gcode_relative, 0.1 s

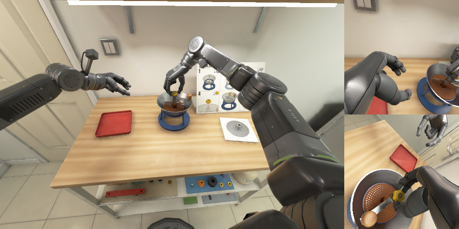R 595 -228 197, 1 -1 -100, 11 99 -1, 27, tips 13 25 124, 23 67 126, 5 66 125, -10 42 56, -22 42 51. L 614 -10 244, -6 -70 -71, -100 9 0, 40, tips 15 -19 124, 24 -74 125, 7 -75 125, -10 -41 66, -21 -39 60. Base. Head -20 41. Camera 88 -28 549, 69 -26 -68, -34 -94 1

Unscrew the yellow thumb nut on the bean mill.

T1 G91 G1 X-0.2 Y-0.4 Z0.0 A0.2 B0.0 C-9.9 S32.3
T2 G91 G1 X-0.3 Y-0.6 Z0.2 A0.0 B0.0 C0.0 S40.6
